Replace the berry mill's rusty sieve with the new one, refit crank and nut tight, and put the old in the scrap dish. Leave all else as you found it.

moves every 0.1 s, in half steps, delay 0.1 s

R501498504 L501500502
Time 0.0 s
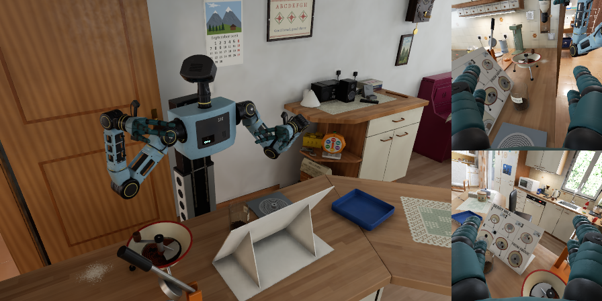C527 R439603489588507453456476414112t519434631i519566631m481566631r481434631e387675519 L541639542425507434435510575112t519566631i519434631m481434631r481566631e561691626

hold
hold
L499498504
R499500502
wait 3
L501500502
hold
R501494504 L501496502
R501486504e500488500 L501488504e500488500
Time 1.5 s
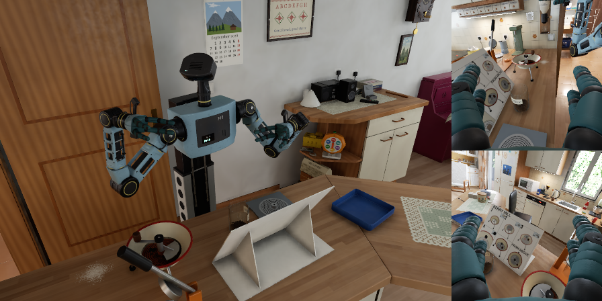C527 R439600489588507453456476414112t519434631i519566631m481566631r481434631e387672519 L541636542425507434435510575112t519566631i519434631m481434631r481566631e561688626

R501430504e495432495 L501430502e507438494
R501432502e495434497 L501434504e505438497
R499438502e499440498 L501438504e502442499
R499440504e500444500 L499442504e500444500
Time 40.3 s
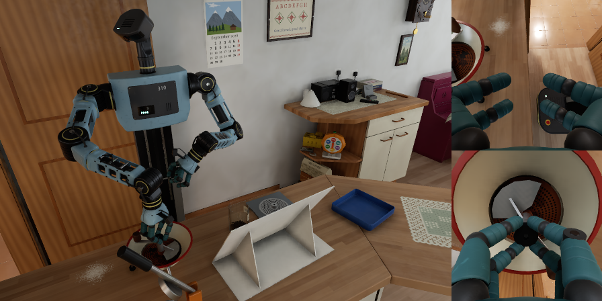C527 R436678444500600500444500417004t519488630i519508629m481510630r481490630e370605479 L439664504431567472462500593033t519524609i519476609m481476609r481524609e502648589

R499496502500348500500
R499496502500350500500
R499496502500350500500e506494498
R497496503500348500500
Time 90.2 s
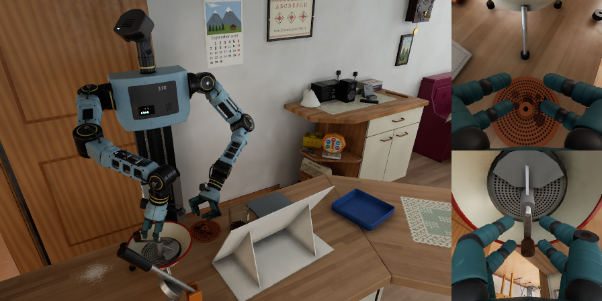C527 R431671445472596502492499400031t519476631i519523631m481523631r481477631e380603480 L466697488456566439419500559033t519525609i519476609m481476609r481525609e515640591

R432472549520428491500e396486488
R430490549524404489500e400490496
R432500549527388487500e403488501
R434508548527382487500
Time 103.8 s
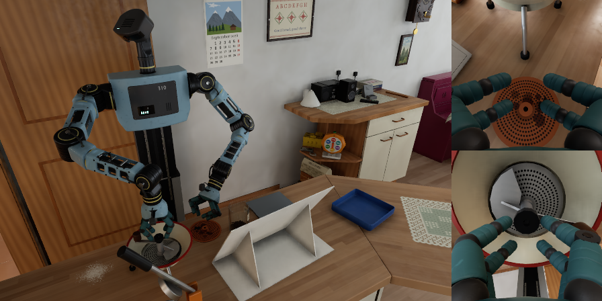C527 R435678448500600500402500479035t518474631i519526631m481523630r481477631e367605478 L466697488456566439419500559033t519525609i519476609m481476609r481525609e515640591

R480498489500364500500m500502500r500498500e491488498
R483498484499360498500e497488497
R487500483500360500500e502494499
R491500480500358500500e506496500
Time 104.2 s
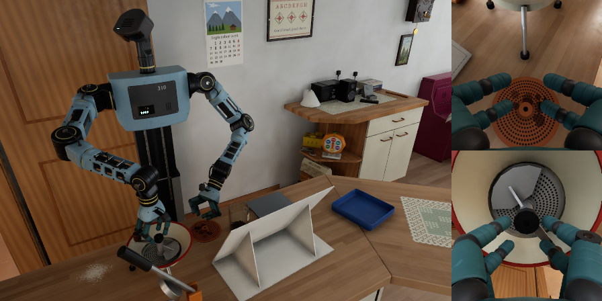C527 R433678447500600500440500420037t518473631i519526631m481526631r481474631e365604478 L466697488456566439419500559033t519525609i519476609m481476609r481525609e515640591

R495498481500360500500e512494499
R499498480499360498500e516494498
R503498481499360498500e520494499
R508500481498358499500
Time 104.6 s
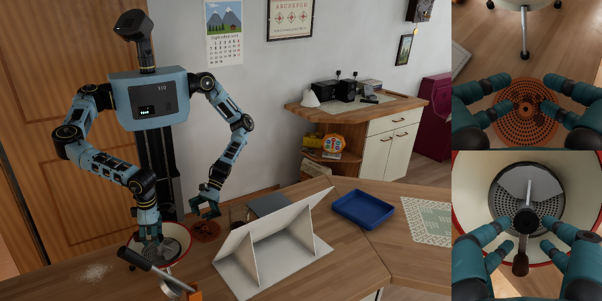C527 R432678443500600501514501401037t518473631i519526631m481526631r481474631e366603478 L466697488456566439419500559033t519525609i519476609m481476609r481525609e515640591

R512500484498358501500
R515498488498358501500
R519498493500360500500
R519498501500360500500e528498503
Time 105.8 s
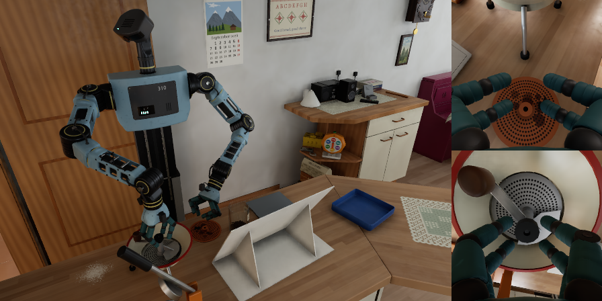C527 R437678443500600500562500578031t518477631i519524631m481524631r481476631e372602478 L466697488456566439419500559033t519525609i519476609m481476609r481525609e515640591

R495500505500360500500t500505500i500495500m500496500r500504500e500496500
R499498502500360500500t500505500i500495500m500496500r500504500
R499498502499358498500t500505500i500495500m500496500r500504500
R501498502499358498500t500505500i500495500m500496500r500504500
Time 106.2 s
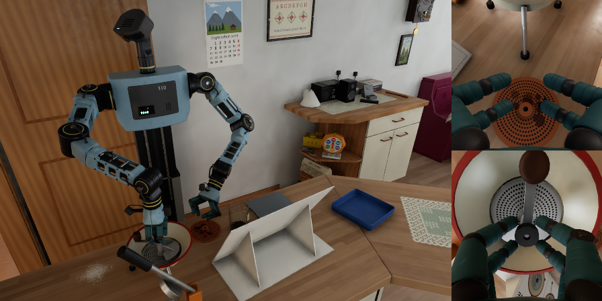C527 R436678444500600501490499600020t518482631i519518631m481520631r481480631e371601478 L466697488456566439419500559033t519525609i519476609m481476609r481525609e515640591

R499498502498382499500t500505500i500495500m500496500r500504500
R499498502498426501500t500505500i500495500m500496500r500504500
Ri500496500m500496500r500504500
R499500502500492500500m500496500r500504500
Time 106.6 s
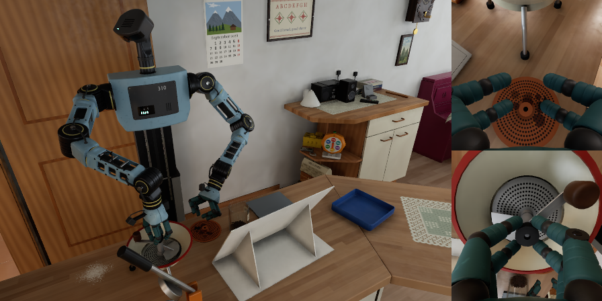C527 R436678444500600500430500572009t518488631i519513631m481515631r481485631e371601478 L466697488456566439419500559033t519525609i519476609m481476609r481525609e515640591

R499500502500526500500m500501500r500501500e504496501
R499500502500572500500t500504499i500495498m500496499r500503499
R499498502500614500500t500507497i500491496m500491497r500507497
R499498502500638500500i500491496m500490496r500508497e502504501
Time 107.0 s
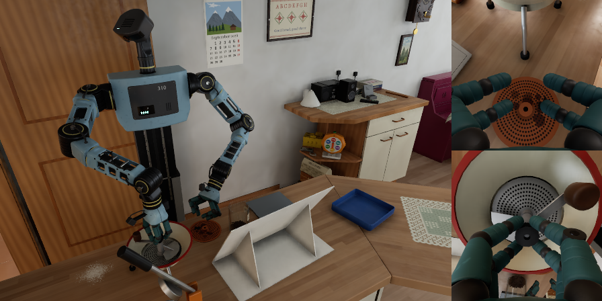C527 R436678444500600500436500577005t518489631i519510631m481515631r481487631e371601478 L466697488456566439419500559033t519525609i519476609m481476609r481525609e515640591

R499498502500648500500t500507497i500490496m500489496r500509497
R499498502500650500500i500490496m500489496r500509497e502502501
R501498502500652500500t500506497i500489495m500489495r500509496
R501498502500652500500i500490496m500490496
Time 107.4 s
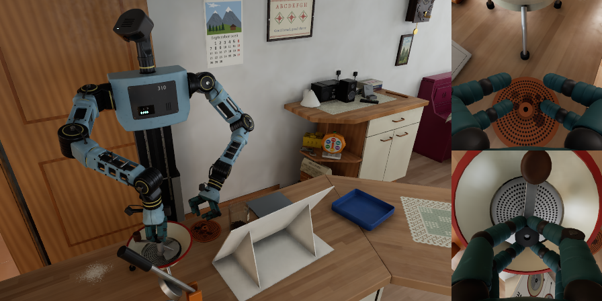C527 R436678444500600500509500600000t519493630i519508630m481511630r481490630e371602478 L466697488456567439419500559033t519525609i519476609m481476609r481525609e515640591

R501498502500652500500t500505498i500491497m500491497r500507497e504500501
R501498502500650500500m500492497
R500498500500650500500i500492496
R498498501500652500500t499504498i500493496m500493497r500506497
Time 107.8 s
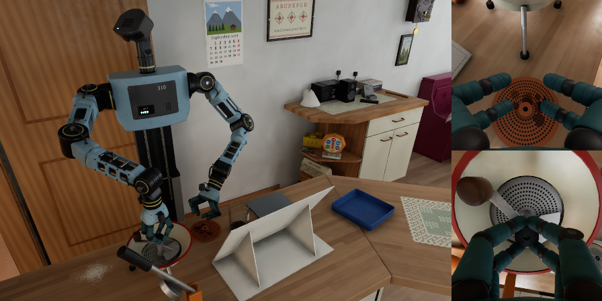C527 R436678444500600500580500561000t519493630i519507630m481510630r481490630e371602478 L466697488456567439419500559033t519525609i519476609m481476609r481525609e515640591

R498498501500652500500t499503499i500494497m500494498r500505498e501502502
R498498501500652500500i500495498m500495498
R498498501500652500500
R498498501500652500500
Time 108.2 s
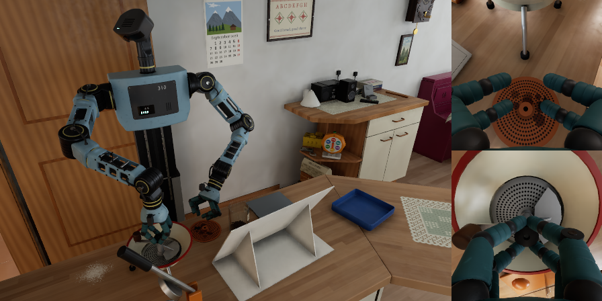C527 R436678444500600500598500482000t519493630i519507630m481510630r481490630e371603478 L466697488456566439419500559033t519525609i519476609m481476609r481525609e515640591

R498498501500652500500t500503499r500505498e502504501
R498498501500650500500i500495498m500496498r500504498
R498498501500650500500t500502499i500496498
R499498502500650500500r500504499e501504502
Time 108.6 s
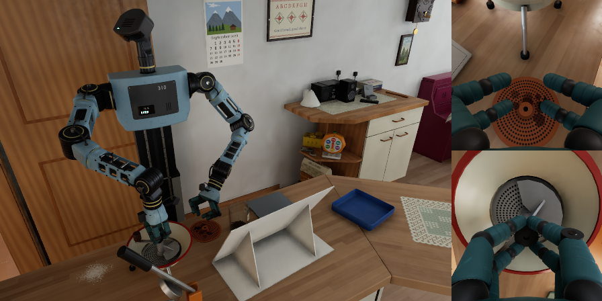C527 R436678444500600500553500415000t519492630i519507630m481510630r481489630e371604478 L466697488456566439419500559033t519525609i519476609m481476609r481525609e515640591

R499498502500652500500m500497499r500504499
R497498503500652500500t499503499i500495498m500495498r500505498
R499498502498652501500i500494498m500494498r500506498e501504502
R499498502498652501500
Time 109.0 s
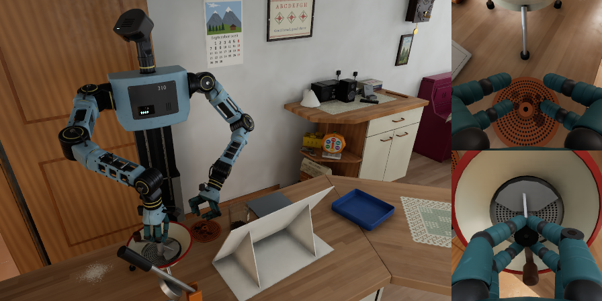C527 R436678444500600501473501404000t519492630i519507630m481511630r481489630e371605479 L466697488456566439419500559033t519525609i519476609m481476609r481525609e515640591

R499498502498652501500
R499498502500652500500i500495498m500495498r500505498e502504501
R499498502500626500500i500496498m500496498r500504498
R499498502500582500500t500502499i500497498m500497499r500503499
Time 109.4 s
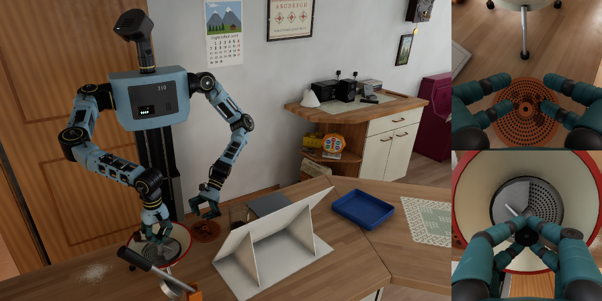C527 R436678444500600500410500455000t519492630i519507630m481511630r481490630e370606479 L466697488456566439419500559033t519525609i519476609m481476609r481525609e515640591

Ri500497499
Rt500501499i500497499m500497499r500502499
Ri500497499
hold
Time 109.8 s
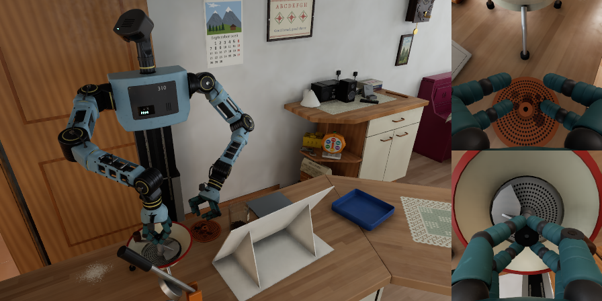C527 R436678444500600500401500490000t519492630i519508630m481511630r481489630e370606479 L466697488456566439419500559033t519525609i519476609m481476609r481525609e515640591

Rm500497499
Rt499499500i500500499m500499499r500501499
Rt499496501i500504500m500502500r500498501
Rt500493501i500508501m500504501r500496501
Rt500493501i500508501m500504501r500495501
Rt500494501i500508501m500504501r500495501
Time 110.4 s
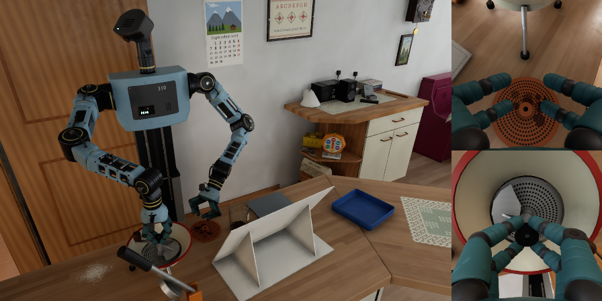C527 R436678444500600500401500490007t519487631i519511630m481513631r481488630e370606479 L466697488456566439419500559033t519525609i519476609m481476609r481525609e515640591

Rt500498500i500506501m500504501r500496501
Ri500503500r500499500
R499498502500492500500t500498500i500503500m500504500r500497500
R499498502500454500500i500501500
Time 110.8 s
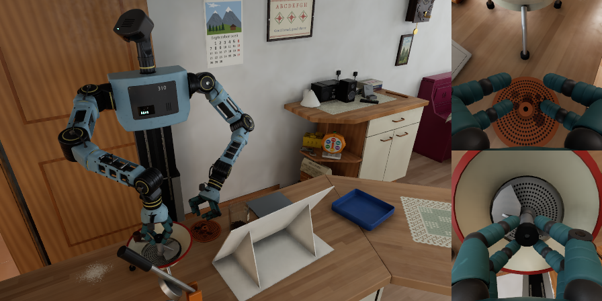C527 R436678444500600500401500490017t519484631i519518631m481516632r481484631e370606479 L466697488456566439419500559033t519525609i519476609m481476609r481525609e515640591

R499498502500410500500m500502500
R499498502500376500500e504492499
R499500502499358498500
R499500502499352498500
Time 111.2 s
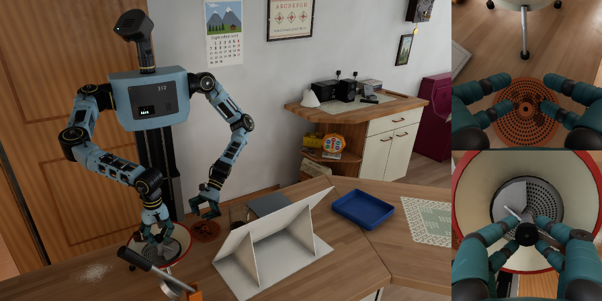C527 R436678444500600500416500446020t519482631i519518631m481519631r481482631e371605479 L466697488456566439419500559033t519525609i519476609m481476609r481525609e515640591

R499500502499352498500
R496498501500350500500e506490498
R496498501500350500500
R498498501500350500500
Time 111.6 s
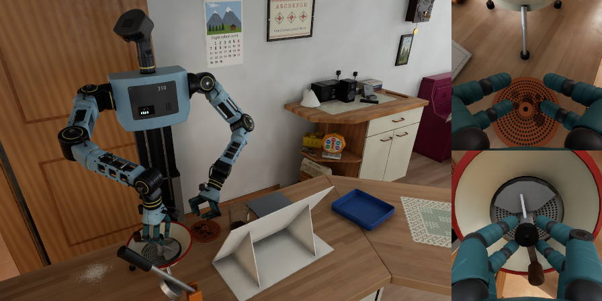C527 R436678444500600500482500402020t519482631i519518631m481519632r481481631e370605479 L466697488456566439419500559033t519525609i519476609m481476609r481525609e515640591

R499498502500352500500
R499498502500352500500
R499498502500350500500e504496501
R499498502499350498500
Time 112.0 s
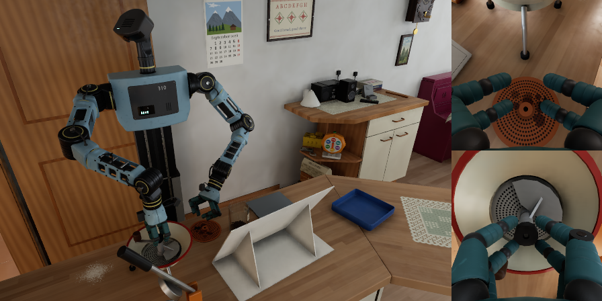C527 R436678444500600500560500420020t519482631i519518631m481519632r481481631e371604478 L466697488456566439419500559033t519525609i519476609m481476609r481525609e515640591

R499498502499350498500
R499500502500350500500e506490498
R499500502500350500500
R499498502498350501500
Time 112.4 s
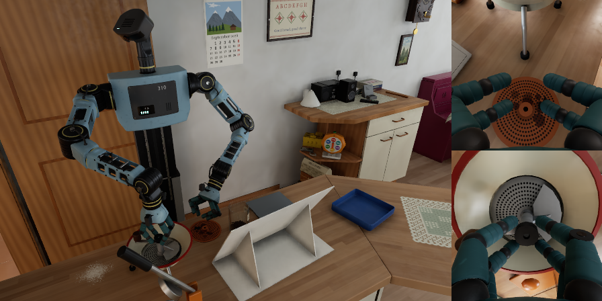C527 R436678444500600500599500490020t519482631i519518631m481519632r481481631e370603478 L466697488456566439419500559033t519525609i519476609m481476609r481525609e515640591

R499498502500350500500
R499498502500350500500
R497498503500352500500e504498501
R499498502500352500500
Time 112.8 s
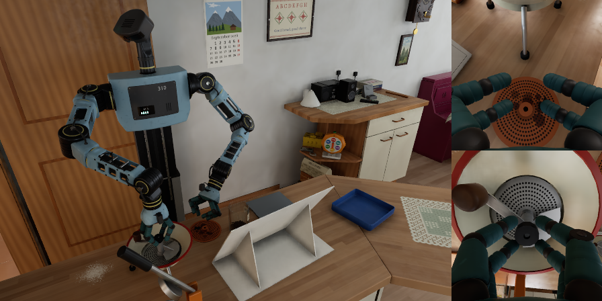C527 R436678444500600501575500566020t519482631i519518631m481519632r481481631e371602478 L466697488456566439419500559033t519525609i519476609m481476609r481525609e515640591

R499498502498350499500t500501500i500498500m500498500r500501500
R499500502499350498500t500505499i500493498m500493498r500506498e504494499
R499500502499350498500t500505500i500495500m500494500r500505500
R498498501498350501500t500505500i500495500m500494500r500505500
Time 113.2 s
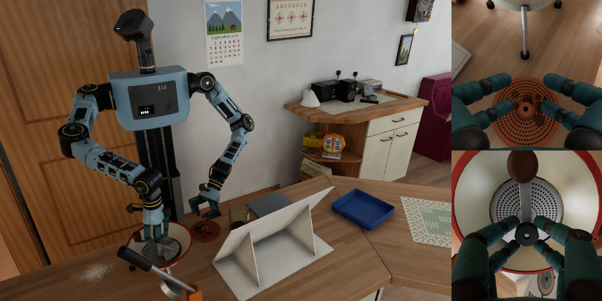C527 R436678444500600500502500600015t519484631i519515631m481516631r481484631e371602478 L466697488456566439419500559033t519525609i519476609m481476609r481525609e515640591

R499498502498358501500t500504500i500496500m500496500
R498498501498398501500t499500500m500501500r500504500
Rt500502499i500496498m500496498r500503499
Rt500505498i500491496m500492496r500508497
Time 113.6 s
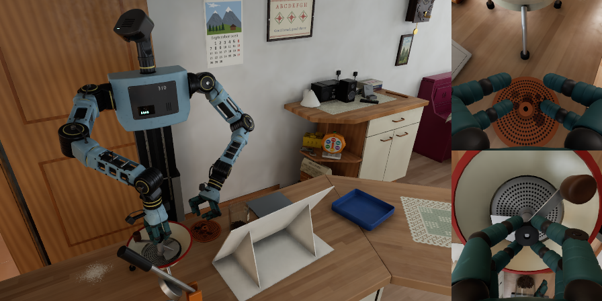C527 R436678444500600500437500578009t518488631i519513631m481513631r481487631e371601478 L466697488456566439419500559033t519525609i519476609m481476609r481525609e515640591

R499498502500504500500m500491497
R499498502500548500500i500491496e506494498
R499498502500594500500t500504498i500490496m500490496r500509496
R498498501500628500500t500503499i500493497m500492497r500506497
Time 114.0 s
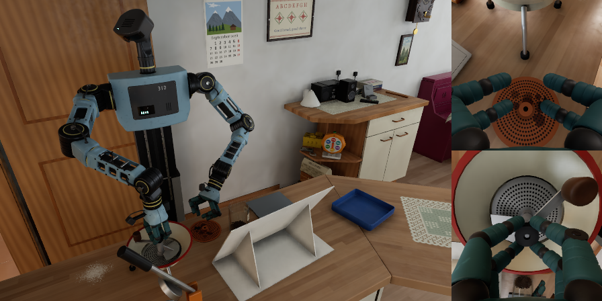C527 R436678444500600500443500582005t519490630i519511630m481511631r481489630e371601478 L466697488456566439419500559033t519525609i519476609m481476609r481525609e515640591

R498498501500644500500t500504498i500492497m500491496r500507497
R498498501500650500500t500505498i500491497m500490496r500508497
R498498501500652500500i500489496m500488495r500510496e502502501
R498498501500652500500t500505498
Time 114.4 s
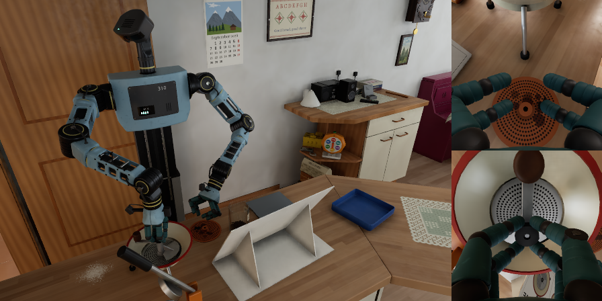C527 R436678444500600500517500599005t519490630i519511630m481511630r481489630e371602478 L466697488456566439419500559033t519525609i519476609m481476609r481525609e515640591

R498498501500652500500
R498498501500652500500r500509496
R498498501500652500500e502502501
R498498501500650500500
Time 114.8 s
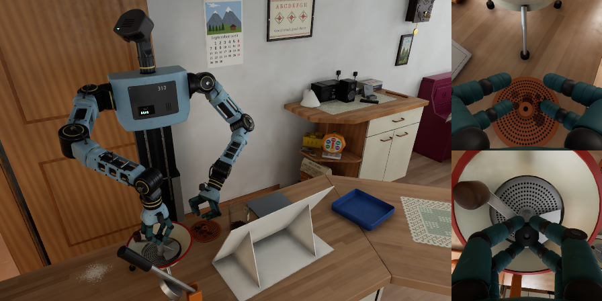C527 R436678444500600500584500554004t519490630i519511630m481510630r481489630e371602478 L466697488456566439419500559033t519525609i519476609m481476609r481525609e515640591

R498498501500650500500
R498498501500650500500
R498498501500652500500e502502501
R498498501500652500500
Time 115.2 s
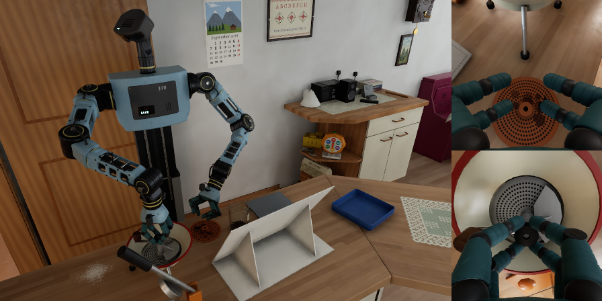C527 R436678444500600500597500474004t519490630i519511630m481510630r481489630e371603478 L466697488456566439419500559033t519525609i519476609m481476609r481525609e515640591

R498498501500652500500
R498498501500652500500
R499498502500652500500e501502502
R497498503500652500500
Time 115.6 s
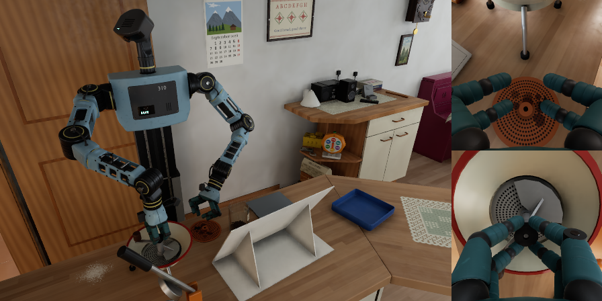C527 R436679444500600500546501411004t519489630i519510630m481509630r481489630e371604478 L466697488456566439419500559033t519525609i519476609m481476609r481525609e515640591

R499498502500652500500
R499498502500652500500
R499498502498650501500e501504502
R499498502498650501500
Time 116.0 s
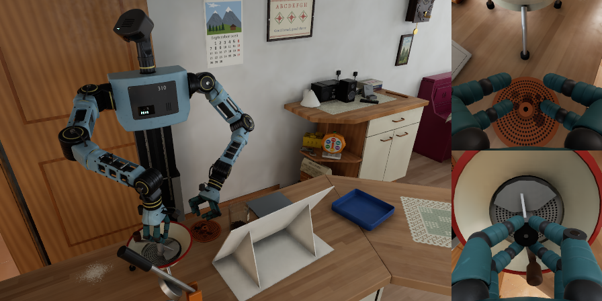C527 R436679444500600501465501406004t519489630i519510630m481510630r481489630e371604479 L466697488456566439419500559033t519525609i519476609m481476609r481525609e515640591

R499498502498650501500
R499498502500652500500i501491496m501490495e502504501
R499498502500644500500
R499498502500606500500
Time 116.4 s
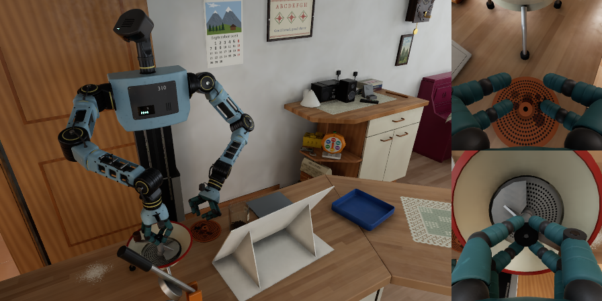C527 R436679444500600500407500462004t519490630i519510630m481510630r481489630e370605479 L466697488456567439419500559033t519525609i519476609m481476609r481525609e515640591

R499498502500560500500
hold
Rt499504499i501495498m501494498r501506498
Ri501495498m501494498r501506498
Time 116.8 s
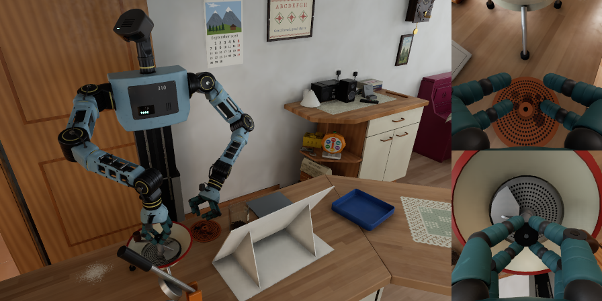C527 R436679444500600500400500497004t519490630i519510630m481510630r481489630e370606479 L466697488456566439419500559033t519525609i519476609m481476609r481525609e515640591

Ri501495498r501506498
Rt500502499i500497499m500496499r500503499
Rt501500500i500499500m500499500r500501500
Rt500498500i500502500m500502500r500498500
Rt500498500r500498500
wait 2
R498498501500478500500t500496500i500504500m500504500r500496500
R498498501500436500500i500505500m500504500
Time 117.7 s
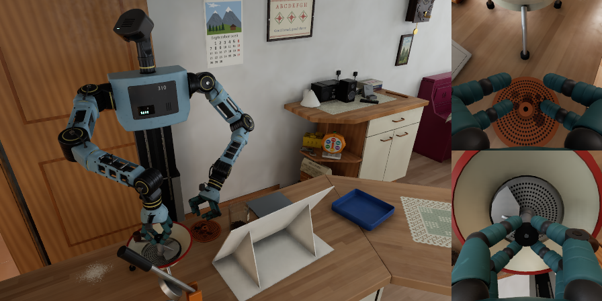C527 R436679444500600500400500497010t519487630i519513631m481513631r481486631e370606479 L466697488456566439419500559033t519525609i519476609m481476609r481525609e515640591

R498498501500396500500t500497500i500504500
R499498502499372498500t500498500m500503500e505492497
R499498502499364498500i500501500
R499498502499360498500t500498500i500501500m500502500r500499500
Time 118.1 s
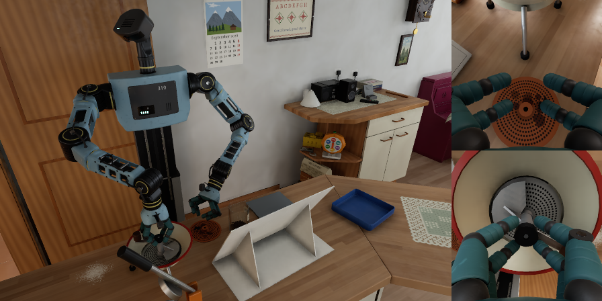C527 R436678443500600500415500447018t519483631i519517631m481517631r481483631e370605479 L466697488456566439419500559033t519525609i519476609m481476609r481525609e515640591

R499500502500360500500
R499500502498360501500e506494498
R499500502500360500500i500501500
R499498502500358500500
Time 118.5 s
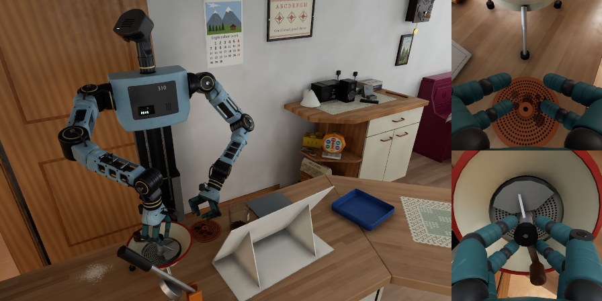C527 R436679444500600500476500403020t519481631i519518631m481518631r481482631e371605479 L466697488456566439419500559033t519525609i519476609m481476609r481525609e515640591

R499498502500358500500
R499498502500358500500e504496501
R499498502499360498500
R499498502500360500500
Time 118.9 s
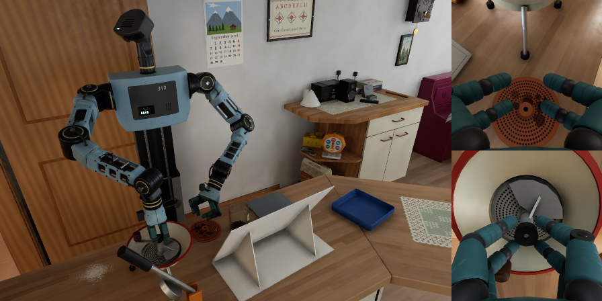C527 R436679444500600500552500414021t519481631i519518631m481518631r481482631e371604478 L466697488456566439419500559033t519525609i519476609m481476609r481525609e515640591

R499500502500360500500e508492498
R499500502500360500500
R499498502500360500500
R499498502500358500500
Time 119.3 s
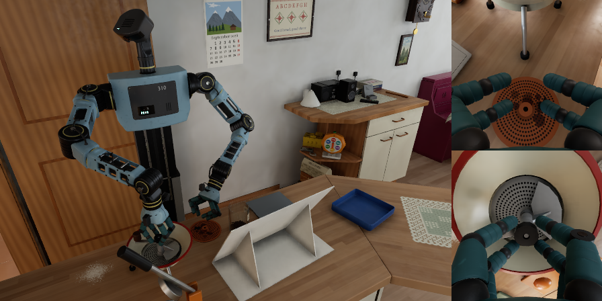C527 R436679444500600500597500474021t519481631i519518631m481518631r481482631e371603478 L466697488456566439419500559033t519525609i519476609m481476609r481525609e515640591

R499498502500358500500
R499498502500358500500e504496501
R499498502500360500500
R499498502500360500500
